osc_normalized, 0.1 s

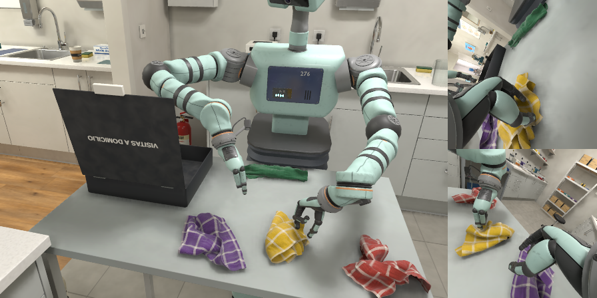R 543 -110 123, -9 25 -97, 94 34 0, 18, tips 13 18 104, 13 61 105, 5 37 62. L 572 58 31, 15 -14 -98, 67 74 0, 17, tips 12 -19 105, 13 -60 106, 5 -37 62. Base. Camera 1310 -9 598, -89 -18 -43, -20 98 1

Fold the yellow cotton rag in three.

[0.000, 0.000, 0.000, 0.000, 0.000, 0.000, 0.55, 0.000, 0.000, 0.000, 0.000, 0.000, 0.000, 0.000, 0.000, 0.000, 0.000, -0.005, -0.026, 0.000, 0.000, 0.000, 0.58, 0.000, 0.000, 0.000, 0.000, 0.000, 0.000, 0.000, 0.000, 0.000, 0.000, 0.000, 0.000]
